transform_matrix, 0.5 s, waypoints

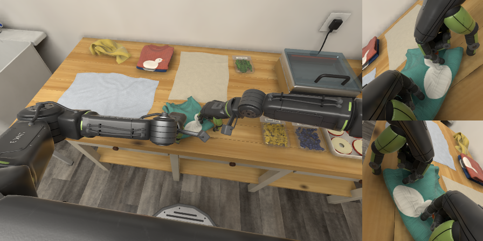R 467 -45 864, 0 0 -100, 48 88 0, 28, tips 15 17 124, 15 77 125, 7 43 74, -10 40 66, -21 39 60. L 413 59 865, 0 -1 -100, -100 7 0, 28, tips 15 -17 124, 15 -77 125, 6 -44 75, -10 -40 66, -21 -39 60. Base. Head 8 56. Camera 106 10 1427, 55 8 -83, 14 -99 0
right matrix: -0.877 0.481 0.004 0.467 0.481 0.877 -0.002 -0.045 -0.005 0.000 -1.000 0.864; gripper: 0.028; thumb: 0.015 0.017 0.124; index: 0.015 0.077 0.125; middle: 0.007 0.043 0.074; ring: -0.010 0.040 0.066; little: -0.021 0.039 0.060
left matrix: -0.068 -0.998 -0.004 0.413 -0.998 0.068 -0.014 0.059 0.014 0.003 -1.000 0.865; gripper: 0.028; thumb: 0.015 -0.017 0.124; index: 0.015 -0.077 0.125; middle: 0.006 -0.044 0.075; ring: -0.010 -0.040 0.066; little: -0.021 -0.039 0.060
base: 0.000 0.000 0.000
head: 0.141 0.976

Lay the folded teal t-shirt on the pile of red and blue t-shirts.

right matrix: -0.876 0.482 0.004 0.467 0.482 0.876 -0.004 -0.045 -0.006 -0.001 -1.000 0.857; gripper: 0.029; index: 0.015 0.078 0.126; ring: -0.010 0.040 0.065; little: -0.021 0.039 0.059
left matrix: -0.068 -0.998 -0.005 0.412 -0.998 0.068 -0.013 0.059 0.014 0.004 -1.000 0.856; thumb: 0.015 -0.016 0.124
head: 0.139 0.976
